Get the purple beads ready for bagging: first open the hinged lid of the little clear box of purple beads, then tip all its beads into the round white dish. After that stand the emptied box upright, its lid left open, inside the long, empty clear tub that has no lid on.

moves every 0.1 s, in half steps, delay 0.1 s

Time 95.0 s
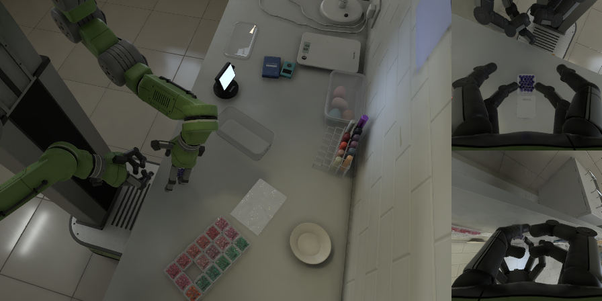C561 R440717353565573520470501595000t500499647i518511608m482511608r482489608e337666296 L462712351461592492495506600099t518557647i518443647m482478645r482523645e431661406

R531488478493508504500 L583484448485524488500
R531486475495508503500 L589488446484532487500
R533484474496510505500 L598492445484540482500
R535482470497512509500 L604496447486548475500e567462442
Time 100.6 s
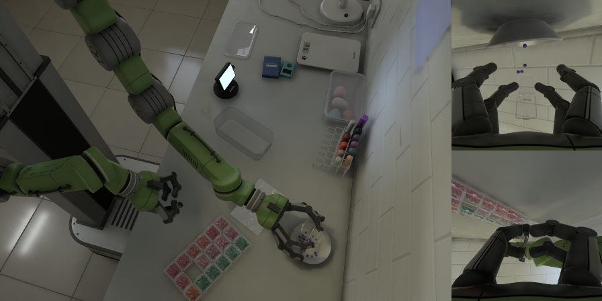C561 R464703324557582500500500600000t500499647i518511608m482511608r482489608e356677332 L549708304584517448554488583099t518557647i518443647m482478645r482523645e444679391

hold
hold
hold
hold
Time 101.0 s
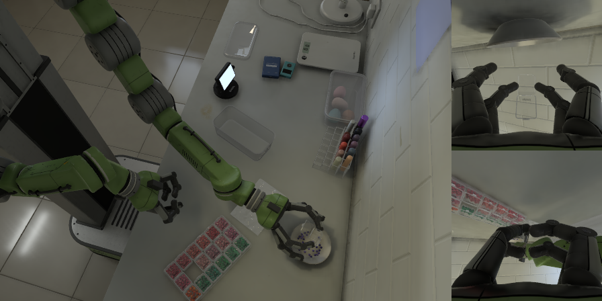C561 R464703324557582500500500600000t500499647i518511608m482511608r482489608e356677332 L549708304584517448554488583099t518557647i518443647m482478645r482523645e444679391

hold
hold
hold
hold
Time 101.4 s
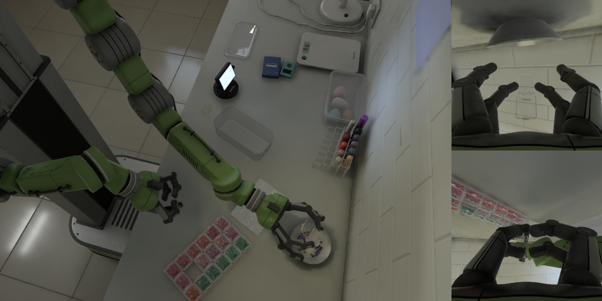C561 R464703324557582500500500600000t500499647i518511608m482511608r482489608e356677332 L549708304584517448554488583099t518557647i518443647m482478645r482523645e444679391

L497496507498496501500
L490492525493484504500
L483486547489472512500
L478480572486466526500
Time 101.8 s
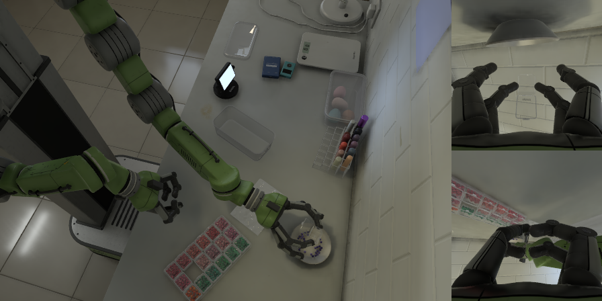C561 R464703324557582500500500600000t500499647i518511608m482511608r482489608e356677332 L548707308587518454548492587099t518557647i518443647m482478645r482523645e441682393

L471476588485468539500
L467476593488474551500
L468476590491482559500
L465474590488486563500
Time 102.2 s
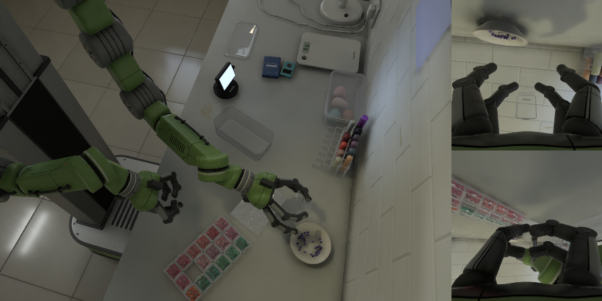C561 R464703324558582500500500600000t500499647i518511608m482511608r482489608e356677333 L542703326586541470528512595099t518557647i518443647m482478645r482523645e435685401

L464474591485486565500
L461472587478484562500
L461472583476480561500
L465476575476476561500
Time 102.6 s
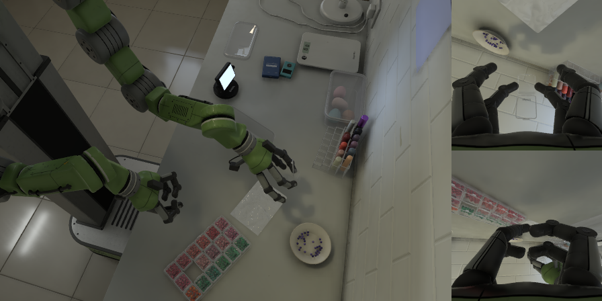C561 R464703324557582500500500600000t500499647i518511608m482511608r482489608e356677333 L534699344564571470508533594099t518557647i518443647m482478645r482523645e437684406

L470476567478474562500
L471478562481474563500
L470480560484474563500
L466488561487474561500
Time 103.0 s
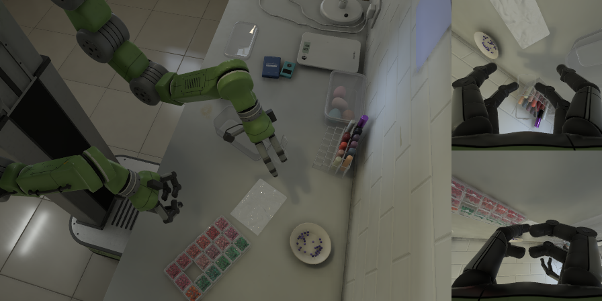C561 R464703324557582500500500600000t500499647i518511608m482511608r482489608e356677332 L526695358534588466474543586099t518557647i518443647m482478645r482523645e446679409

L463494565491474559500
L462500566496474555500
L461506564499474553500
L459512565504474550500
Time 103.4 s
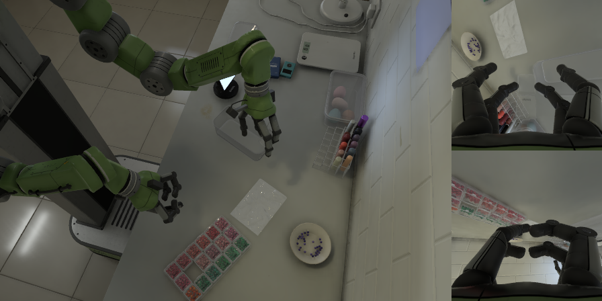C561 R464703324557582500500500600000t500499647i518511608m482511608r482489608e356677332 L518695371504593464443531576099t518557647i518443647m482478645r482523645e451673414

L459516565507474548500
L457516559508478542500
L464516547509482535500
L480510528507490522500
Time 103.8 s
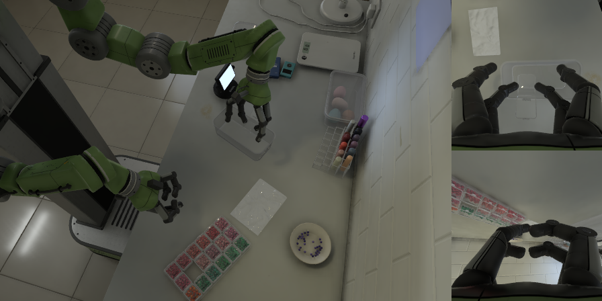C561 R464703325557582499500500600000t500499647i518511608m482511608r482489608e356677332 L508698384479592466424507565099t518557647i518443647m482478645r482523645e448659418

L492504510
hold
hold
hold
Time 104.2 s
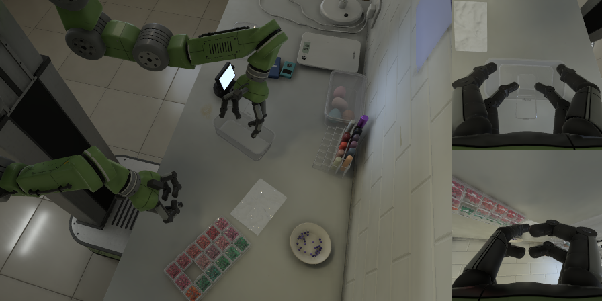C561 R464703324557582499500500600000t500499647i518511608m482511608r482489608e356677332 L507699386474591468422500563099t518557647i518443647m482478645r482523645e448657419

hold
hold
L499498498
hold
hold
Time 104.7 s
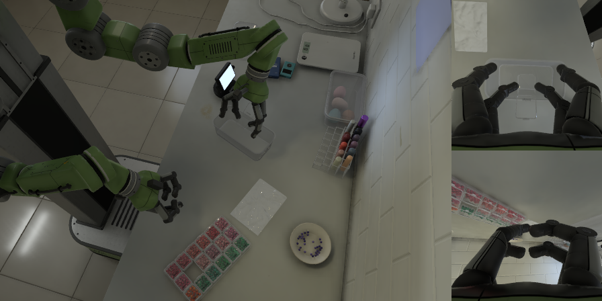C561 R464703324557582499500500600000t500499647i518511608m482511608r482489608e356677332 L507699386474591468422500563099t518557647i518443647m482478645r482523645e448657418

hold
L497520499e496510501
Re502502499 L496540498500498500500e493522500
Re500498500 L496548498e493530500
L499544498
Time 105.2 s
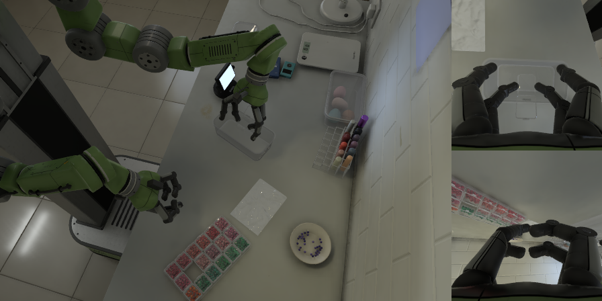C561 R464703324557582499500501600000t500499647i518511608m482511608r482489608e356677332 L506705386474591468422500562099t518557647i518443647m482478645r482523645e448661418

L498536501501500497500
L498526501
L498520501
L499514498
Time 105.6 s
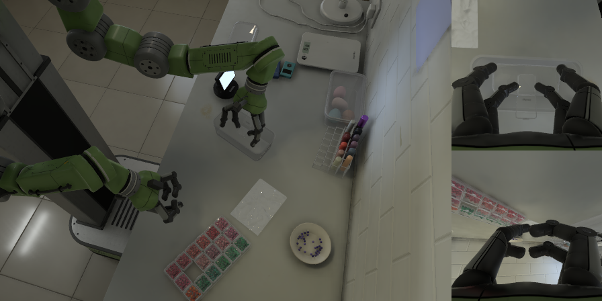C561 R464703324557582499500500600000t500499647i518511608m482511608r482489608e356677332 L507712386475591468422500562099t518557647i518443647m482478645r482523645e447665418

L498512501
L498512501
L498514501
L500512500
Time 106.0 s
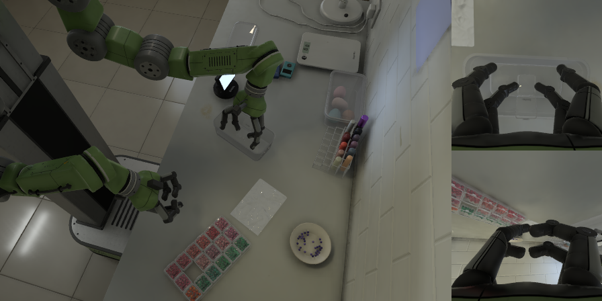C561 R464703324557582499500500600000t500499647i518511608m482511608r482489608e356677332 L506715386475591468422500562099t518557647i518443647m482478645r482523645e447667418

L497512499
L497512499
L498514501
L498516501
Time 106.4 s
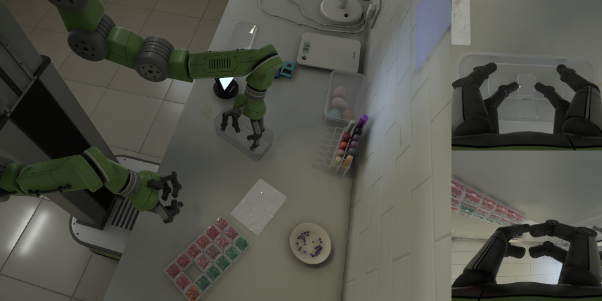C561 R464703324557582499500500600000t500499647i518511608m482511608r482489608e356677332 L506718385475592468422500562099t518557647i518443647m482478645r482523645e447668418

L498514501
L498512501
hold
hold
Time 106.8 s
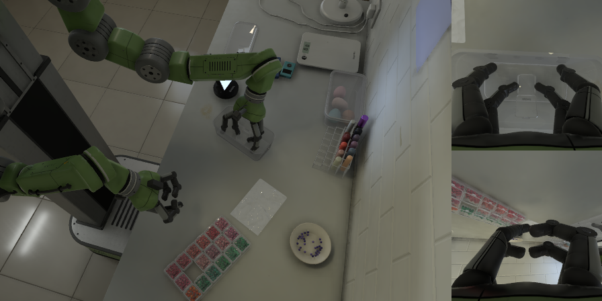C561 R464703324557582499500500600000t500499647i518511608m482511608r482489608e356677332 L506721386475591468422500562099t518557647i518443647m482478645r482523645e446670419

hold
hold
Lm500492500r500508500
Lm500489500r500511500
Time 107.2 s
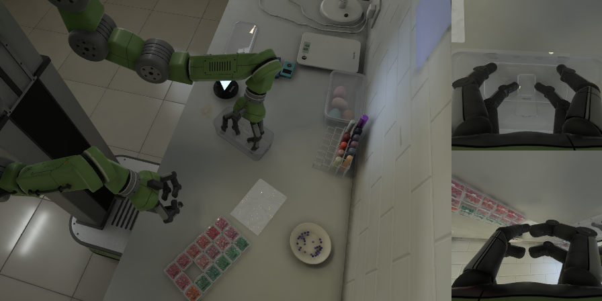C561 R464703324557582499500500600000t500499647i518511608m482511608r482489608e356677332 L507721386475592468422500562099t518557647i518443647m482478645r482523645e446670419

hold
Lm500490500r500510500
Lm500497500r500503500
Lm500501500r500499500
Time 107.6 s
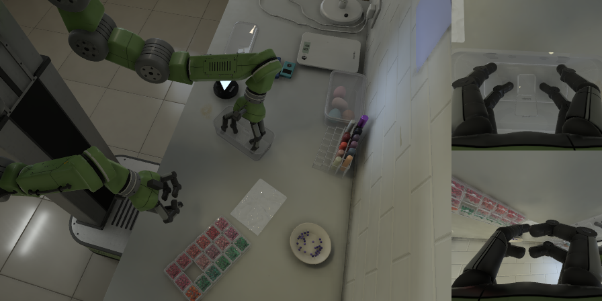C561 R464703324557582499500500600000t500499647i518511608m482511608r482489608e356677332 L506721386475592468422500562099t518557647i518443647m482466645r482534645e446670419

Lr500498500
Lr500498500
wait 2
L499482498
L499462498
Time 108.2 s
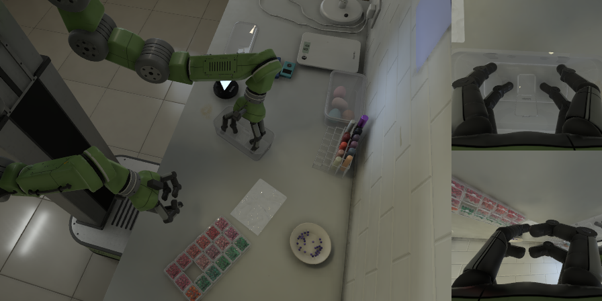C561 R464703324557582499500500600000t500499647i518511608m482511608r482489608e356677332 L507720386475592468422500562099t518557647i518443647m482468645r482533646e446669418

L497440499
L496426501m500500501r500500501
Re500502500 L498412501505500497500e502438496
L500408500510500493500
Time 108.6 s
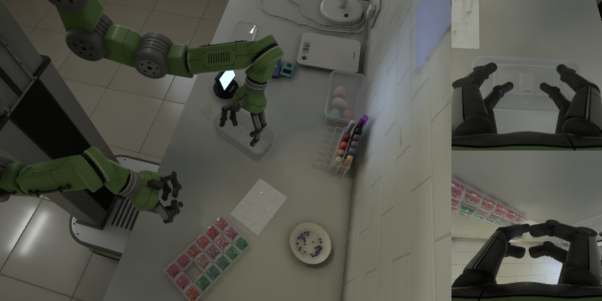C561 R464703325557582499500500600000t500499647i518511608m482511608r482489608e356677332 L506705386477592469421501562099t518557647i518443647m482468646r482533646e446661418

L498420497515500490500
L496442498515500490500
Re500502500 L497466499510500493500e491468494
Lm500499500
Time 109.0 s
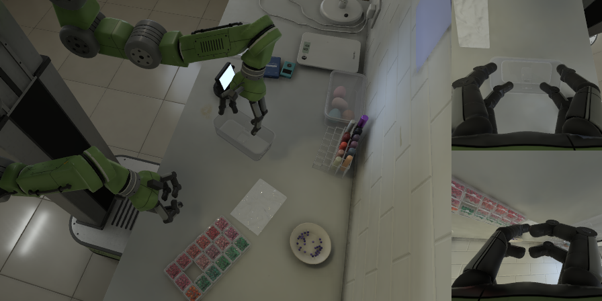C561 R464703324557582499500500600000t500499647i518511608m482511608r482489608e356677332 L506693385483596478421500562099t518557647i518443647m482468646r482533646e444651417

hold
hold
hold
hold
